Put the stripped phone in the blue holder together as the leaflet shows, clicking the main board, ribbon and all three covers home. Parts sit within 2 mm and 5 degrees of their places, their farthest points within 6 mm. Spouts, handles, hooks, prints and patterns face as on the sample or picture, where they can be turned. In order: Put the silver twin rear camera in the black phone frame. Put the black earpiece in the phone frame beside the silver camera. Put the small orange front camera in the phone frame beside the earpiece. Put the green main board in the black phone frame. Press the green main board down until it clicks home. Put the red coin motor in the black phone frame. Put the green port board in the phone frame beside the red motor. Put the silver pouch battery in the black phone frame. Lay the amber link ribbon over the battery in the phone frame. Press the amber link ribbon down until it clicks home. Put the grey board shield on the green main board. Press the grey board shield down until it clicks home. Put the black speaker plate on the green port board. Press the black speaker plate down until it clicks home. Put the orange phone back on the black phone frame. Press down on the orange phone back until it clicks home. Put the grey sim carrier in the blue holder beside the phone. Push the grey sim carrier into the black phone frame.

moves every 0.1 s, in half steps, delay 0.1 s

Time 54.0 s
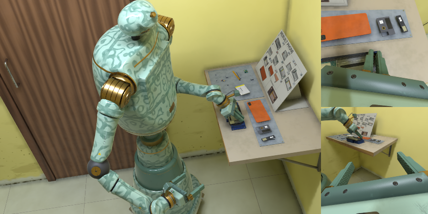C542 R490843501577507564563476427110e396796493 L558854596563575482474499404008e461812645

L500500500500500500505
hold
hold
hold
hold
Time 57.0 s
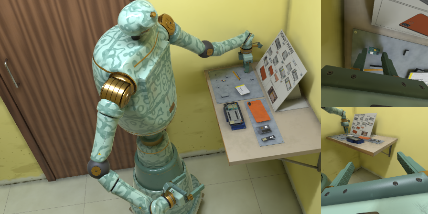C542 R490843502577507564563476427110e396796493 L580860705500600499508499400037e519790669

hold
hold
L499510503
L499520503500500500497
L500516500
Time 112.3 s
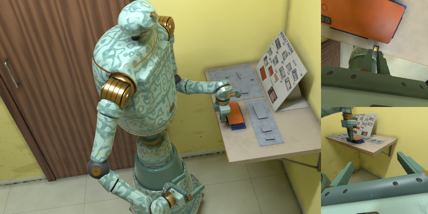C542 R490843501577507564563476427110e396796493 L532854597496600499516500401013e474812636

hold
hold
hold
L504504500
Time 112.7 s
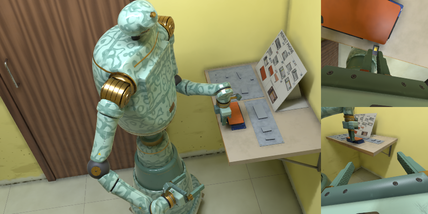C542 R490843501577507564563476427110e396796493 L533855595497600499517499401013e474812634

L511506500e515500505
L512504502
L507502501
L504502500
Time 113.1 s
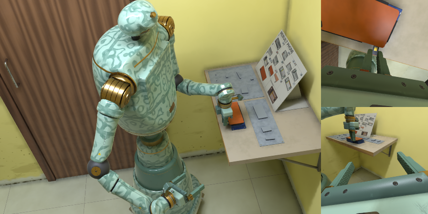C542 R490843501577507564563476427110e396796493 L535856595497600499517500401013e476812635

hold
L503502501
L504502499500502500500
L502502499500504500500
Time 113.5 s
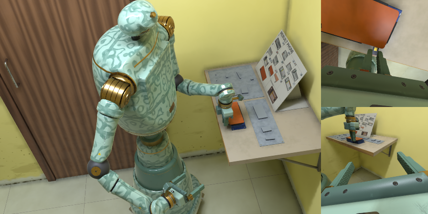C542 R490843501577507564563476427110e396796493 L535857595497600499517499401013e476812635

L503500497500508500500
L502498499500512500500
L503498501500514500500
L505498502
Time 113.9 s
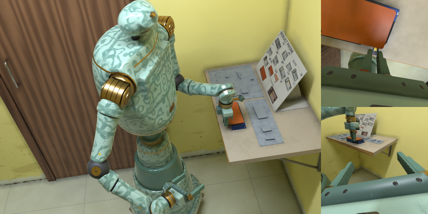C542 R490843502577507564563476427110e396796493 L535857595497600500512500401013e477812635

L505498502500500500500
hold
hold
hold
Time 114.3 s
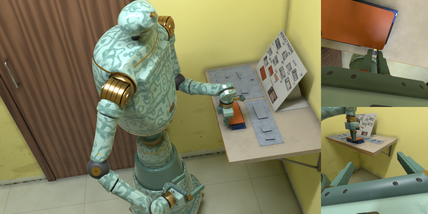C542 R490843501577507564563476427110e396796493 L536856595497600500509500400013e478812636

L501500502
L503500501
hold
L504500500
hold
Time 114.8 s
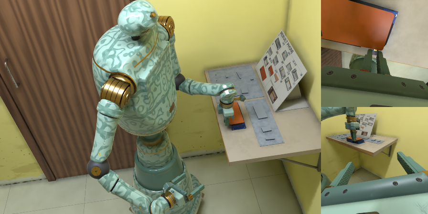C542 R490843501577507564563476427110e396796493 L537857595497600500509500400013e478812636

hold
hold
L498498501500500500490
L498498501500500500510
L500500500500500500506
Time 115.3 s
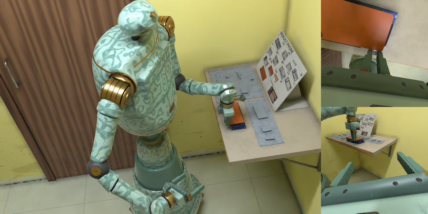C542 R490843501577507564563476427110e396796493 L537857595497600500509500400013e479812636

L500500500
hold
L498500501499500498500
L487504501500500485500
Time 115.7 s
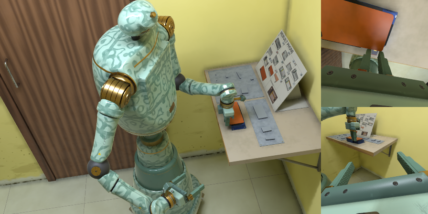C542 R490843501577507564563476427110e396796493 L537857595497600500509500400019e479812635

L478506498502500473500e439504514
L478504498502500473500e448504521
L484502498501500480500e465502521
L493502499500500489500
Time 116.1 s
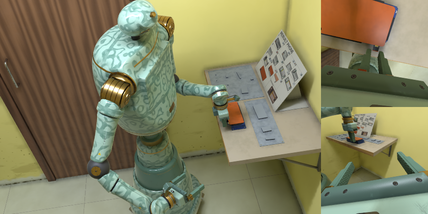C542 R490843501577507564563476427110e396796493 L534857595509600500509500400019e469812638

hold
hold
L500500500500500500481
hold
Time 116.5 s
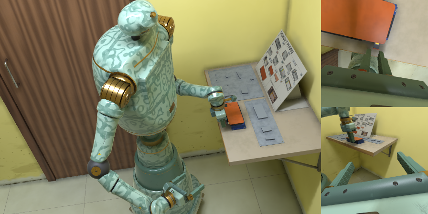C542 R490843501577507564563476427110e396796493 L533858595516599501509499400019e467812639

hold
hold
L498498501
hold
hold
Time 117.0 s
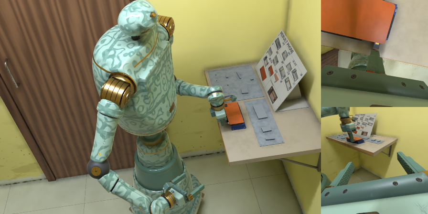C542 R490843501577507564563476427110e396796493 L533858595516599501509499400000e467812639

L500500500
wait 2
L504500500
L509500501
L512498502
L512498502
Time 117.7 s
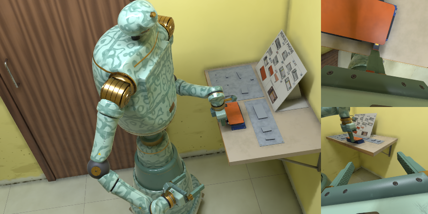C542 R490843501577507564563476427110e396796493 L533858595516599501509499400000e467812639

L512500502
L512500502
L512500502
L512498502
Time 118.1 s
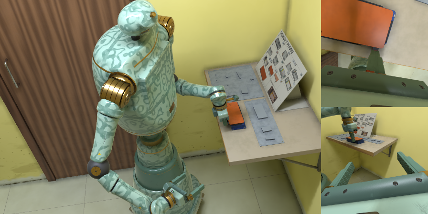C542 R490843501577507564563476427110e396796493 L536858595516599501509499400000e469812638

L512498502
L512500502
L512500502
L513498501
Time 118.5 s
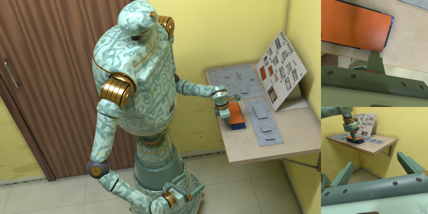C542 R490843501577507564563476427110e396796493 L538858595516599501509499400000e471812638

L500500500500500500500
hold
L500500500
hold
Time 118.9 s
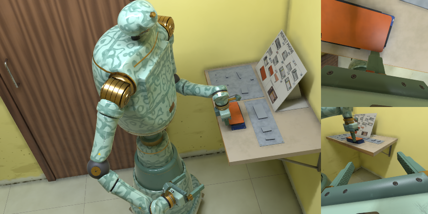C542 R490843501577507564563476427110e396796493 L538858595515599501509499400000e471812638

hold
hold
L496498500501500497500
L489496500500502496540
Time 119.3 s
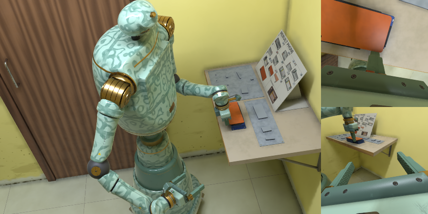C542 R490843501577507564563476427110e396796493 L538858595515599501509499400000e471812638

L482490499501508482540
L481480497503516464540
L477466496501524444540
L473456496498528432540e400484573
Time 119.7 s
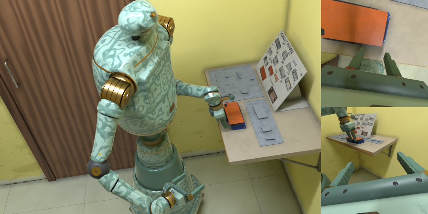C542 R490843501577507564563476427110e396796493 L535855595533594500501500400065e463812640

L474460493495526439531
L480470493495520455500
L489482494495512472500
L494490496496508484500
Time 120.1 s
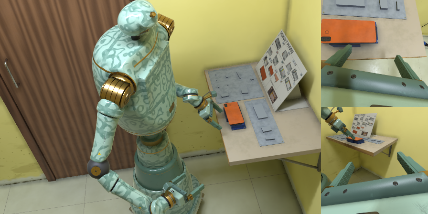C542 R490843502577507564563476427110e396796493 L529847594566574490485500401110e447809654

hold
hold
hold
hold
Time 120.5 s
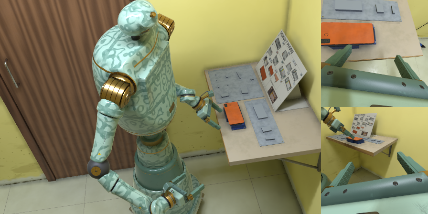C542 R490843502577507564563476427110e396796493 L529846593569571487482500402110e445808657

hold
hold
hold
hold
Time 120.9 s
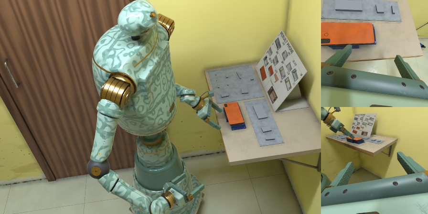C542 R490843502577507564563476427110e396796493 L529847593569571487482500402110e445808657

hold
hold
hold
hold
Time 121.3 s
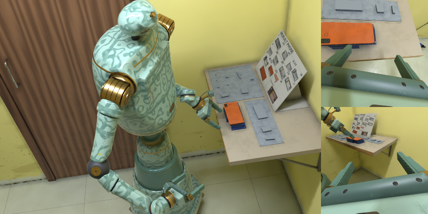C542 R490843502577507564563476427110e396796493 L529847593569571487482500402110e445808657

done
